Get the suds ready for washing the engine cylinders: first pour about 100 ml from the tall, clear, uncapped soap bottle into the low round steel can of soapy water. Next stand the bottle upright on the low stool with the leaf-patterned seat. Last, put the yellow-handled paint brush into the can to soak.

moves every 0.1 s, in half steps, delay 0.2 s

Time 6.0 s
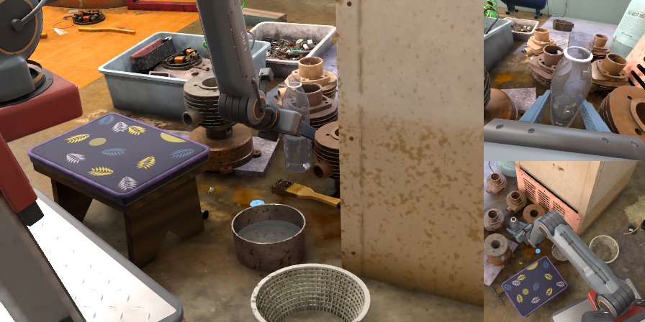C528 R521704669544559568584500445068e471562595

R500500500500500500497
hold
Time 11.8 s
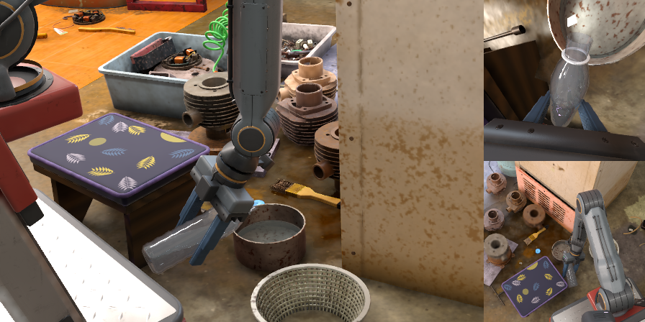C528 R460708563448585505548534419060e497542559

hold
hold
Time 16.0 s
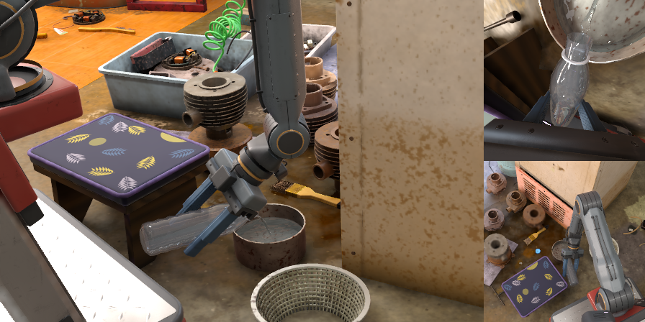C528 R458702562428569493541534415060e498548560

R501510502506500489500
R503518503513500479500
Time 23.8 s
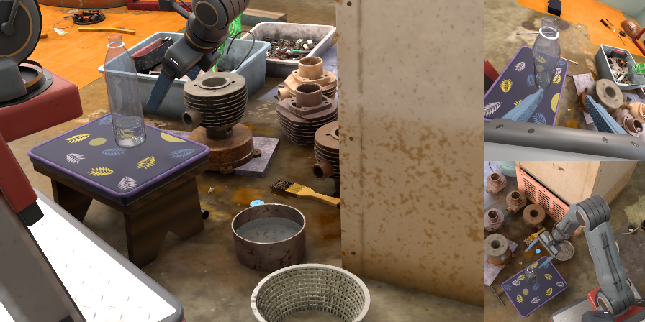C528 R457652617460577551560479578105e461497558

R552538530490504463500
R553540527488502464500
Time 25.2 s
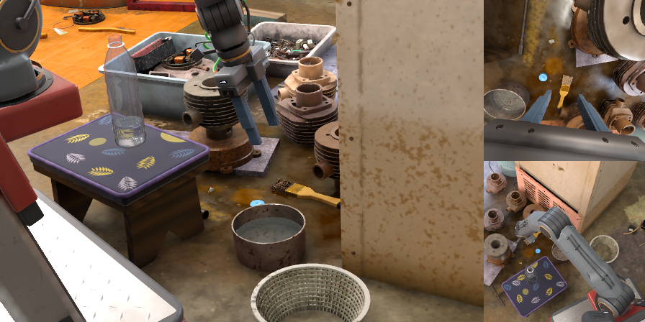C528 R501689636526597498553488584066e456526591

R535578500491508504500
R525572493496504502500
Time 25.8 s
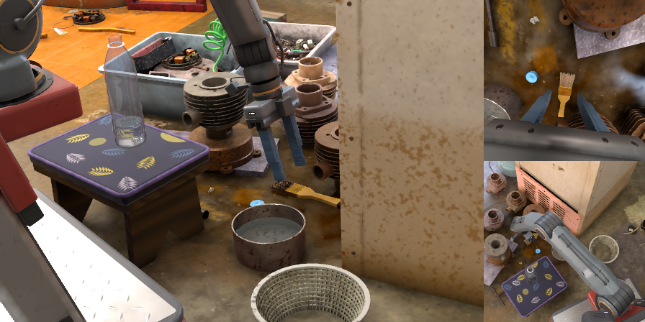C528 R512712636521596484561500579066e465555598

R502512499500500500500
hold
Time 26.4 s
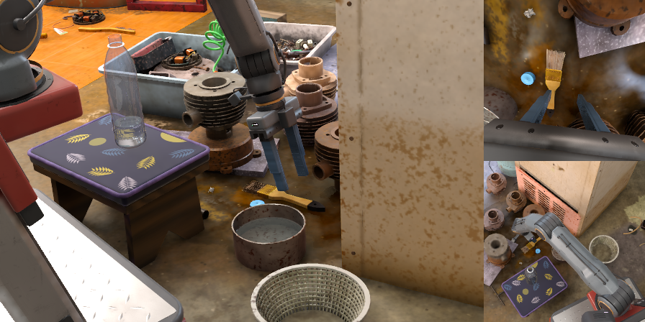C528 R513717635521596484561500579066e467561598

R492496501501500502491
R479492502503500503500
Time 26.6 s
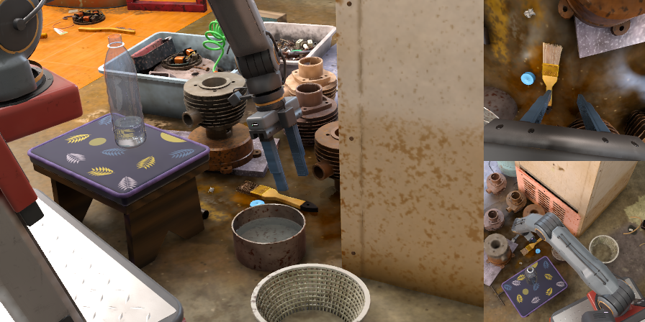C528 R513717635521596484561500579066e467561598

R464492503504500505500
R453494503506500508500
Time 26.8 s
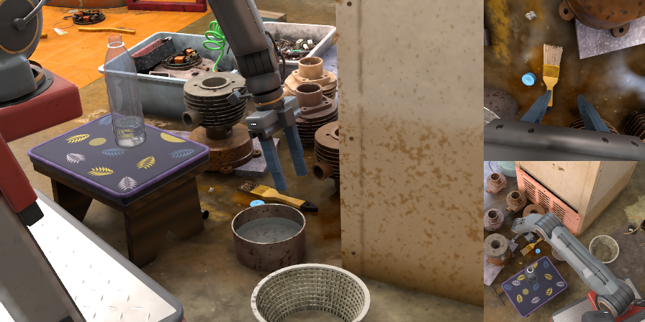C528 R512717635520597485561500579066e466560598

R453502503507500510500
R460508502507502510500
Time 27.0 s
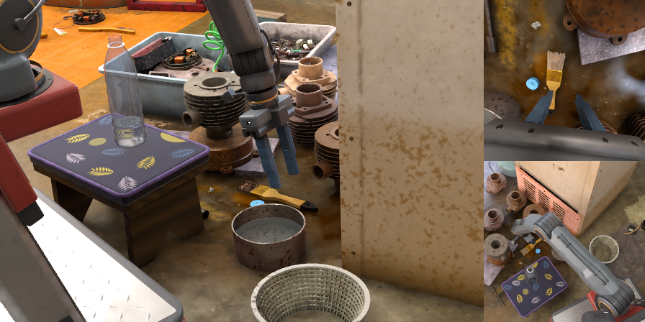C528 R507716636518597486561500579057e465558598

R468514501505502507500
R479512502504500505500
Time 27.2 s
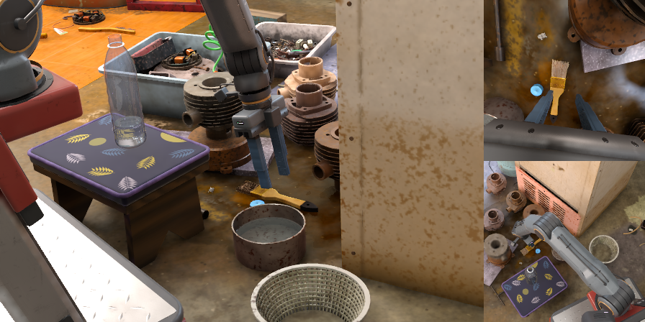C528 R502716636514598489561500579057e464556598

R488506498
hold
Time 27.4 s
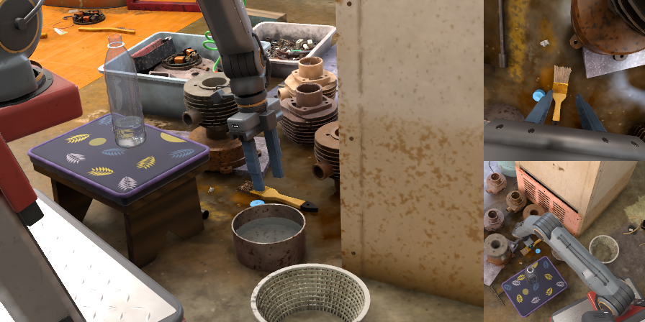C528 R499718636512599491562500579057e464555599

hold
hold
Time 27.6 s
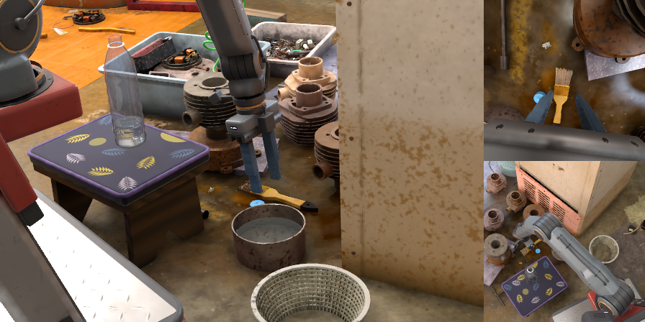C528 R498718636512599491562500579057e464556599

R496494502500500500509
R490490502
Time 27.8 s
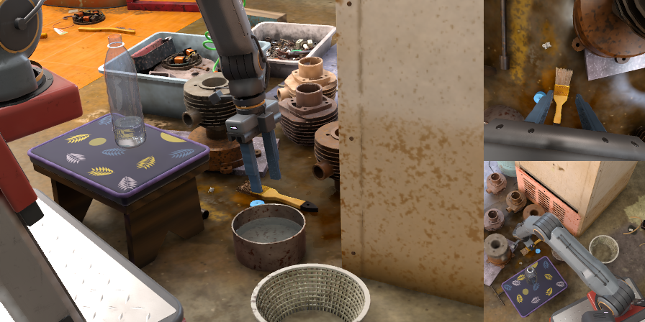C528 R498718636511599491562500579057e464556599

R485492500
R482500499
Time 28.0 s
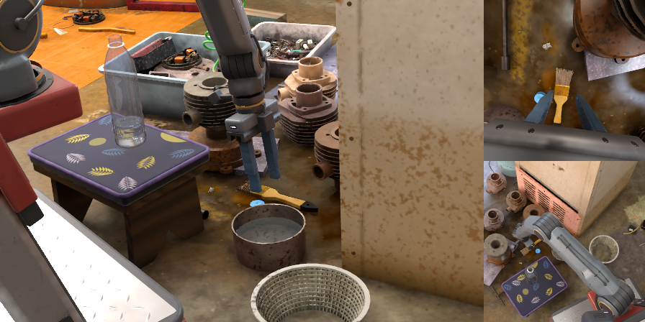C528 R498717636511599491562500579057e463555599

R485506500
R491508500
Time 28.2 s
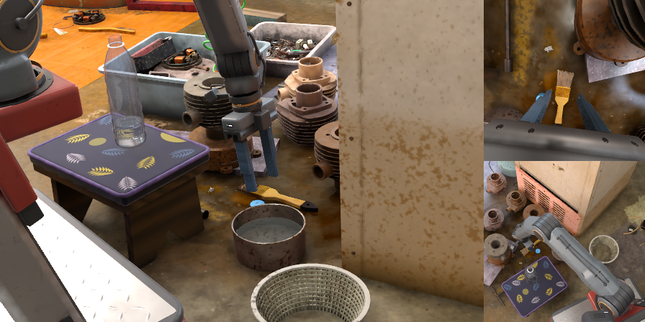C528 R496717636512599491562500579066e462554599

R496506500
hold
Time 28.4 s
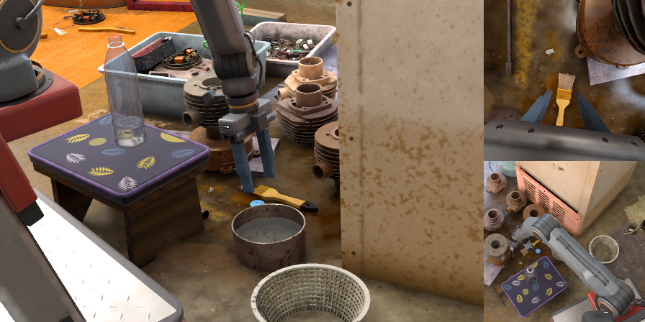C528 R494718636512599491562500579066e462554600

hold
hold
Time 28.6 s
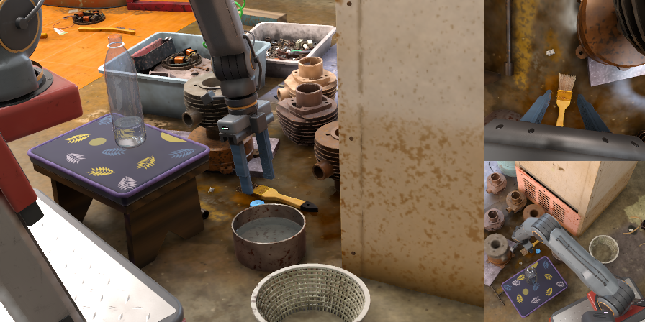C528 R494718636512599491562500579066e461555600

R499502498
R501504497500498500500
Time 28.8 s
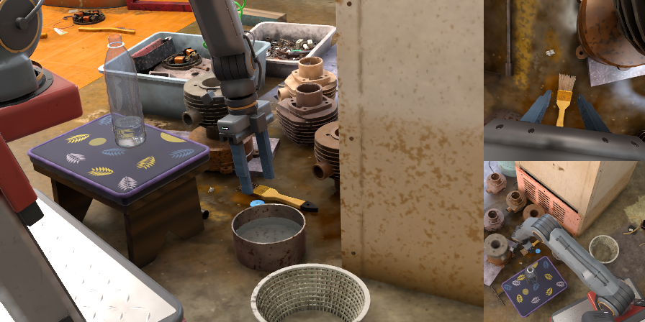C528 R494718636511599491562500579066e461555600

R503508497
R501510497
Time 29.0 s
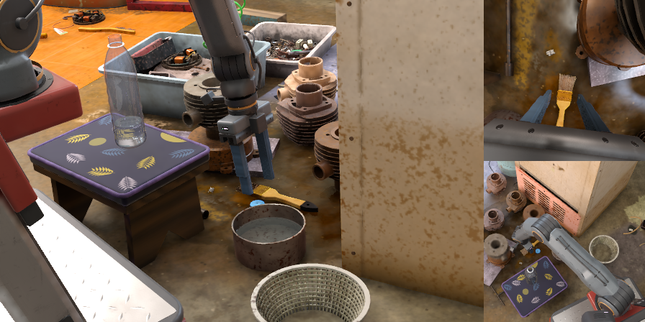C528 R494719636511599491561500579066e461555600

R499510498
R500510500
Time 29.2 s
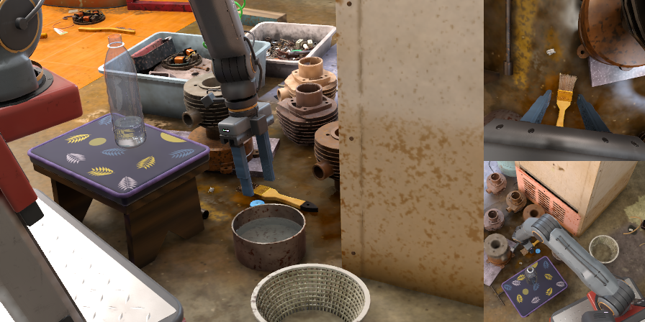C528 R494720636512599491561500579066e462555600

R501510502
R500510500
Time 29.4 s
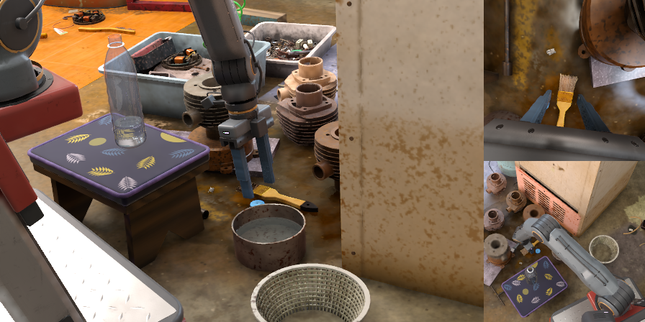C528 R494721636512599491561500579066e462556600

R500510500
R500512500
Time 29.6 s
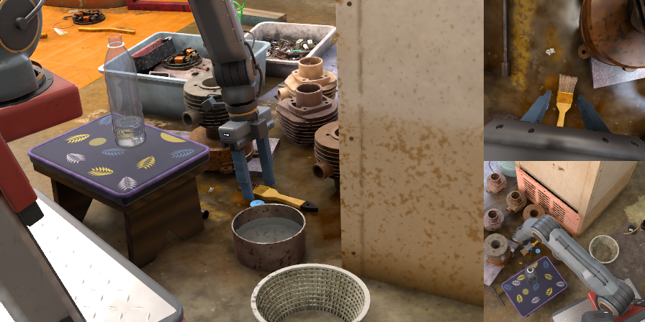C528 R494722636512599491561500579066e462558600

R500512500
R500500500
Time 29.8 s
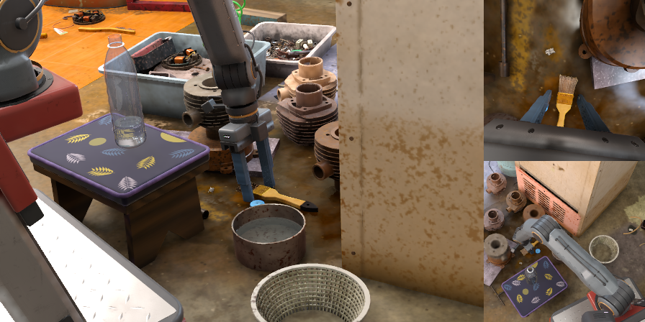C528 R494723636512599491561500579066e462559600

hold
hold
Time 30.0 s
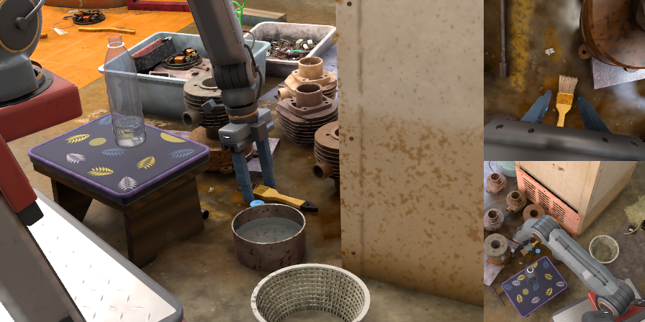C528 R494723636512599492561499579066e462559600

hold
hold
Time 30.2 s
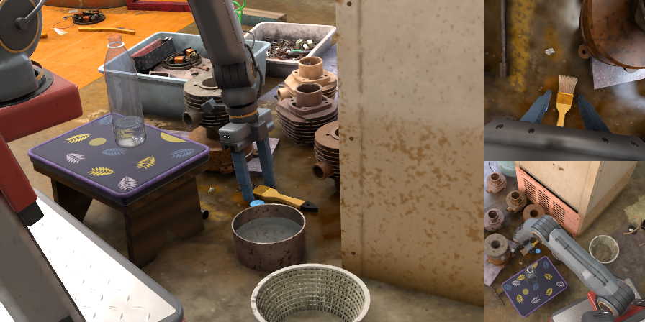C528 R494723636512599491561500579066e462558600

hold
R500500500500500500460
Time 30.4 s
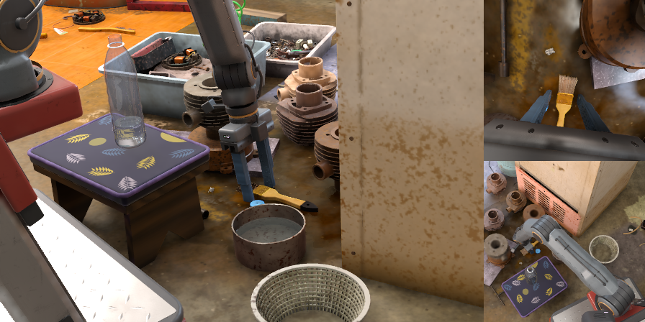C528 R494723636512599491561500579066e462559600

R500498500500500500460
R500498500500500500460
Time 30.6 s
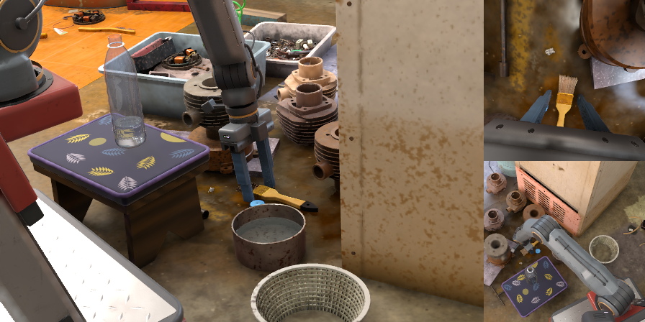C528 R494723636512599491561500579066e462559600

hold
hold
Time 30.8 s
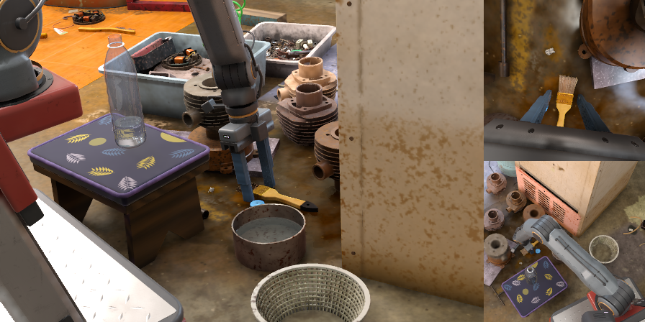C528 R494723636512599491561500579066e462558600

R500500500500500500460
R500500500500500500490
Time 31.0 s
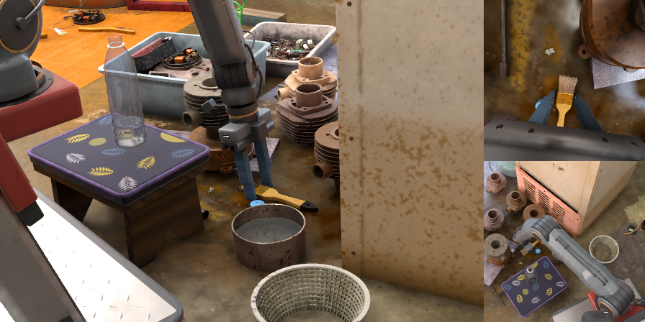C528 R494723636512599491561500579040e462558600

R500500500500500500490
R500500500500500500490
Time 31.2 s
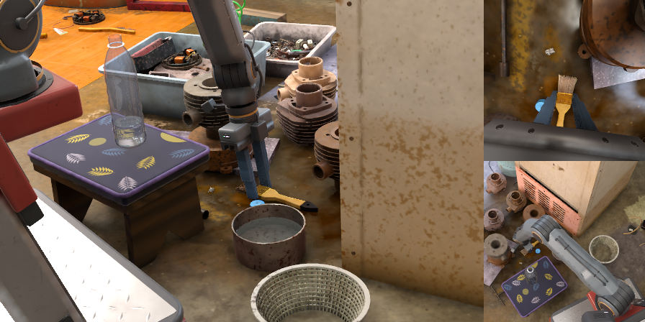C528 R494723636512599491561500579038e462558600

hold
hold
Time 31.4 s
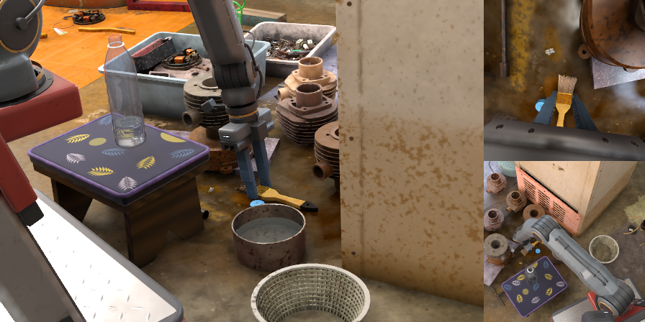C528 R494723636512599491561500579038e462558600

hold
hold
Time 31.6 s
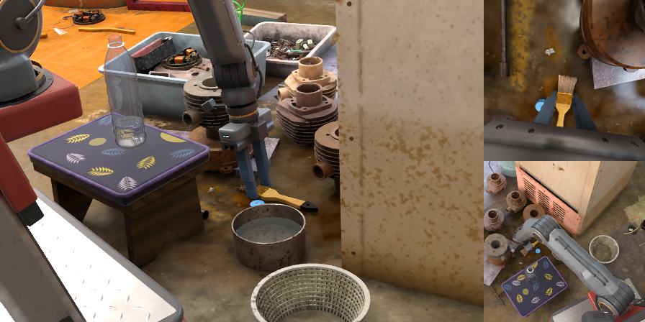C528 R494723636512599491561500579038e462558600

hold
R503484497
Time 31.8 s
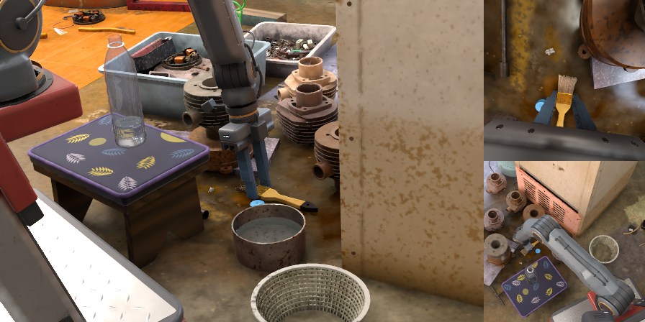C528 R494723636512599491561500579038e462558600

R505468491
R509452474
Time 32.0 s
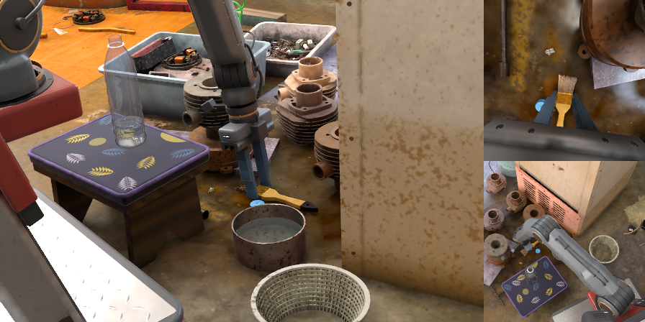C528 R494722636512599491561500579038e462558600

R511444456498502501500
R510442439496510500500
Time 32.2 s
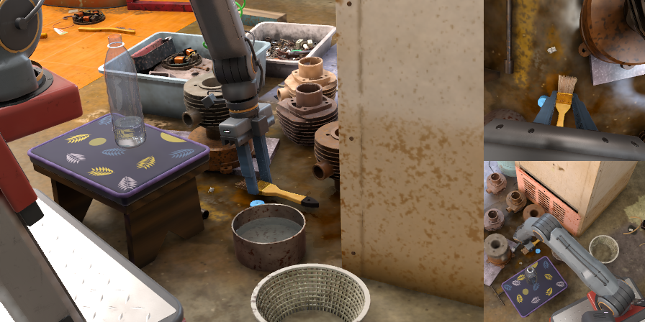C528 R495718634512599492561499579038e462555599

R507448427490518498500
R506460434487526495500
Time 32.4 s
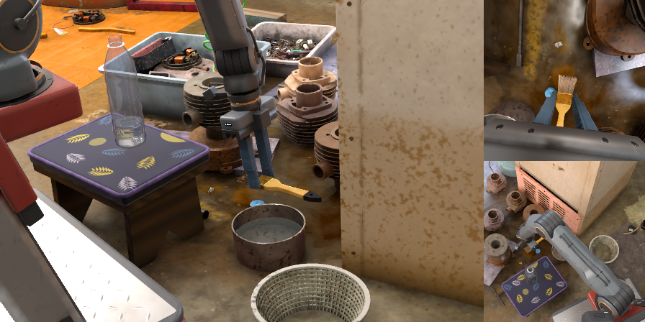C528 R496712628511599491562500578038e463548597

R505472446484530494500
R503478453484532494500
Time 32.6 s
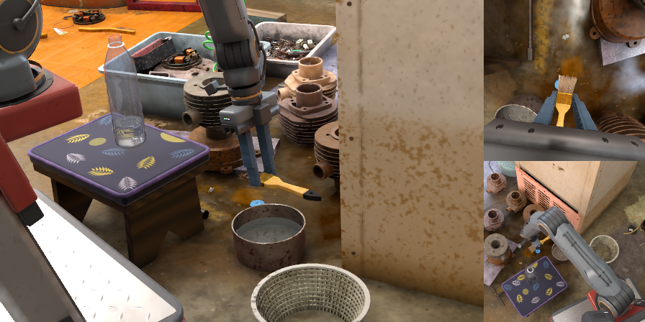C528 R497706620512598487568502573038e465542594

R502480455485534496500
R503480457485534496500
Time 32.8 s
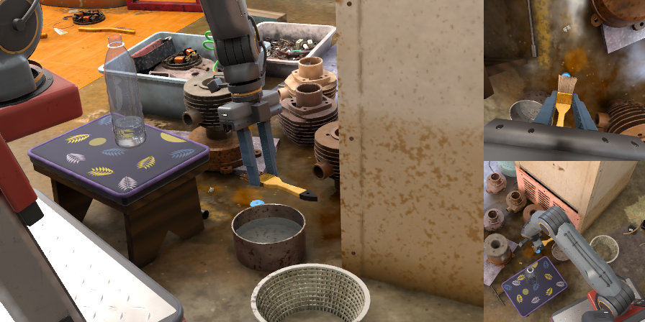C528 R498704615512597480577504564038e465539593

R501480458484532494500
R501482458484532494500
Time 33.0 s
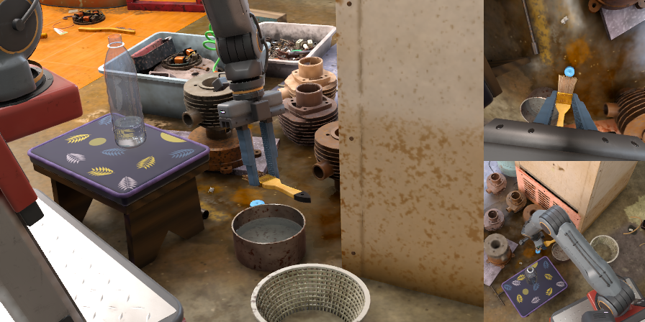C528 R498702610510596473585506553038e465538592

R503482457485532496500
R503482457485532496500
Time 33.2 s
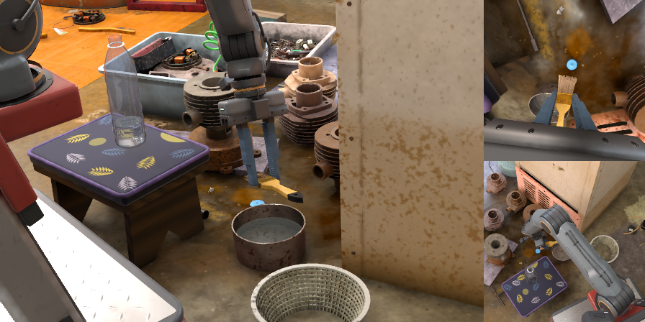C528 R498699605509594467591506542038e466538591

R501484456484532494500
R499486457484532494500
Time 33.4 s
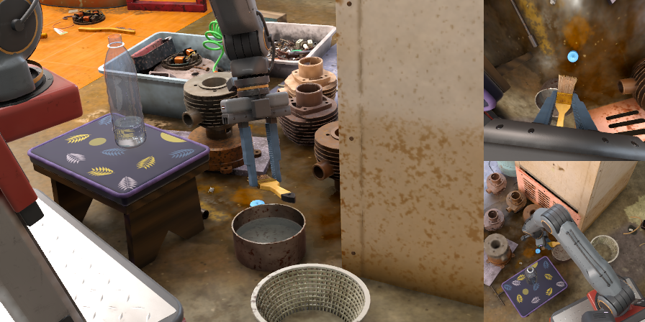C528 R498698600506592461595507530038e467538591

R501488456485532496500
R501490456487532495500
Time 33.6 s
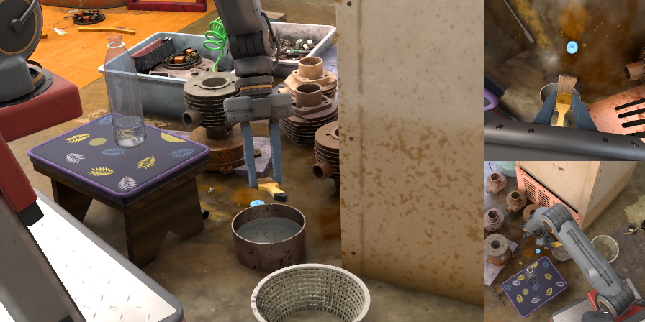C528 R498696596503589455598506517038e468538590

R500492454487532495500
R501500456487528495500
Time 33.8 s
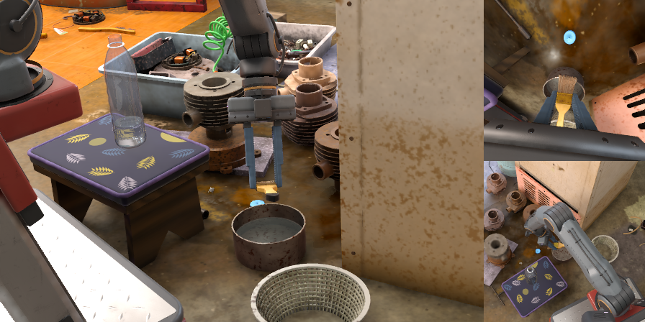C528 R499695591498587450600505505038e470539589

R501510458488524497500
R502514464492516497500
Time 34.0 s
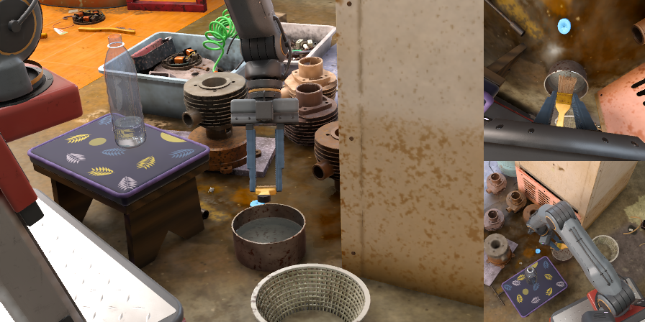C528 R499694586494584447600503492038e472540587

R500516476495510498500
R499510487
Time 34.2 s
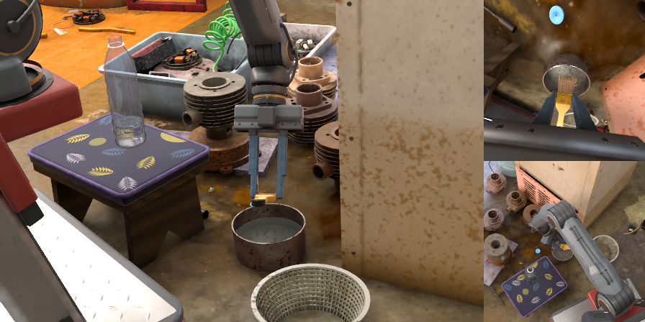C528 R499696581490582444599501484038e475542586

hold
hold
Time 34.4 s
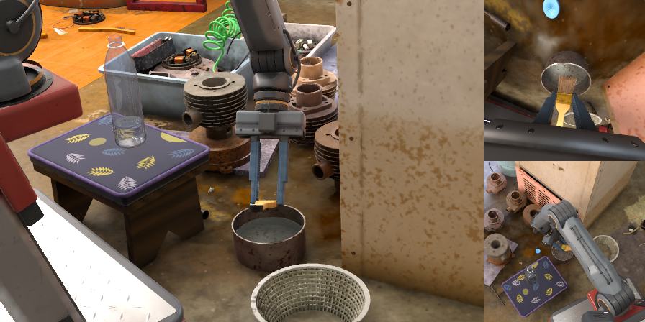C528 R499697579489581443598500481038e476544586

hold
R501508502
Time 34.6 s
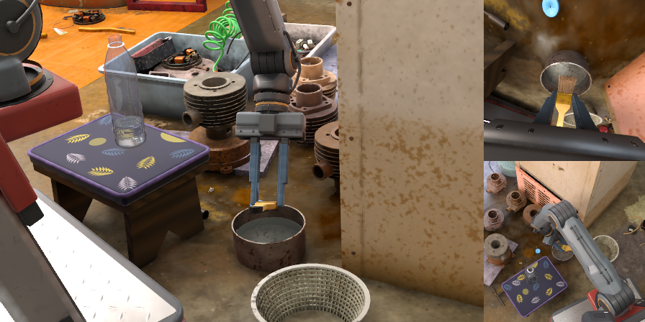C528 R499697579489581443598500481038e477544586

R502520504
R500534504
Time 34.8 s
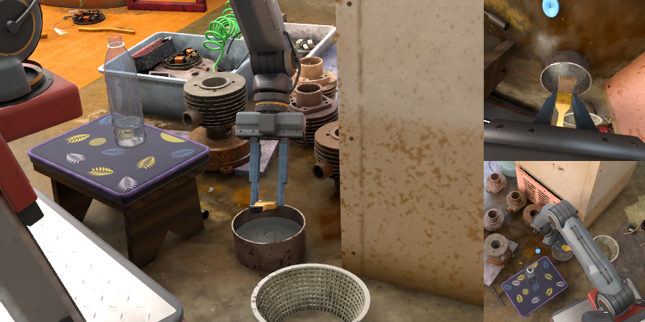C528 R499697579489581443598500481038e476544586

R500542504
R501546506
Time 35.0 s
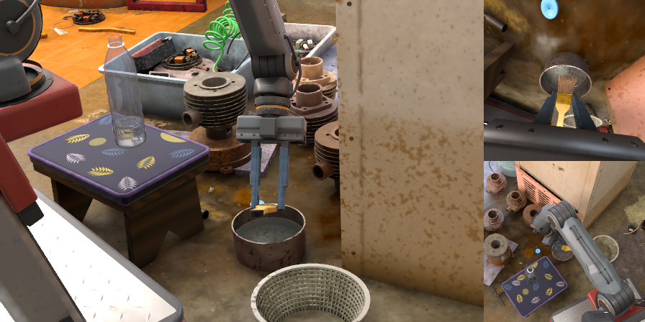C528 R499700579489581443598500481038e477546586

R501544506
R501538506
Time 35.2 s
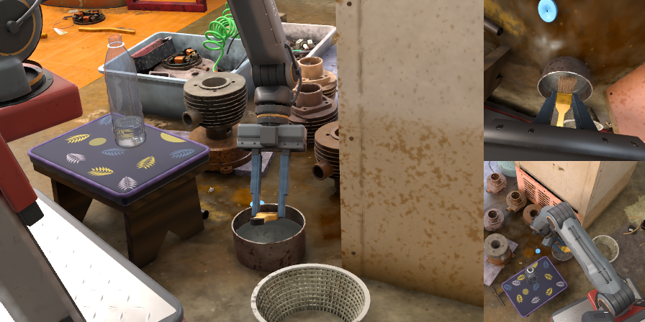C528 R499705580489581443598500481038e477551587

R500530504
R500522504
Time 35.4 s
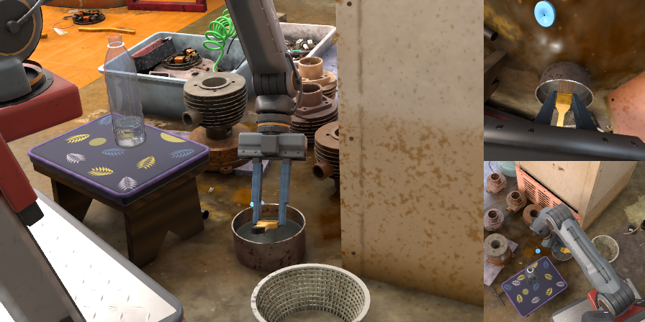C528 R499710581489581443598500481038e478556588

R501516502
R501508502
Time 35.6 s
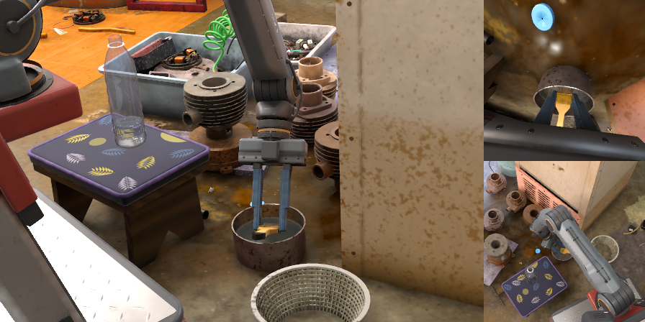C528 R499713581489581443598500481038e478559589

hold
hold
